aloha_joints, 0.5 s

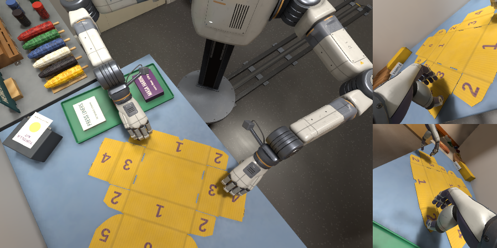R joints 71 60 -74 107 84 -50 -5, 556 -196 854, 6 6 -100, 65 75 9, 44, tips 15 17 125, 21 77 126, 4 76 126, -12 77 122, -27 78 109. L joints 83 46 -88 93 72 -46 21, 647 155 855, 7 -6 -100, -85 52 -10, 45, tips 15 -17 124, 21 -77 126, 4 -78 125, -13 -78 122, -27 -79 110. Torso joints 587. Base. Camera 766 -9 1537, -36 -5 -93, -26 96 5
[1.446, 0.799, -1.536, 1.619, 1.248, -0.809, 0.372, 0.47, 0.015, -0.017, 0.124, 0.021, -0.077, 0.126, 0.004, -0.078, 0.125, -0.013, -0.078, 0.122, -0.027, -0.079, 0.110, 1.235, 1.048, -1.289, 1.864, 1.459, -0.873, -0.083, 0.46, 0.015, 0.017, 0.125, 0.021, 0.077, 0.126, 0.004, 0.076, 0.126, -0.012, 0.077, 0.122, -0.027, 0.078, 0.109, 0.587, 0.000, 0.000, 0.000]

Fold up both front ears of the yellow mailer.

[1.404, 0.903, -1.528, 1.737, 1.359, -0.633, 0.132, 0.36, 0.015, -0.019, 0.125, 0.021, -0.074, 0.126, 0.004, -0.075, 0.126, -0.013, -0.075, 0.122, -0.027, -0.077, 0.109, 1.178, 1.079, -1.233, 1.719, 1.545, -0.731, -0.208, 0.41, 0.015, 0.019, 0.125, 0.021, 0.073, 0.126, 0.004, 0.074, 0.126, -0.012, 0.075, 0.122, -0.027, 0.076, 0.109, 0.587, 0.000, 0.000, 0.000]
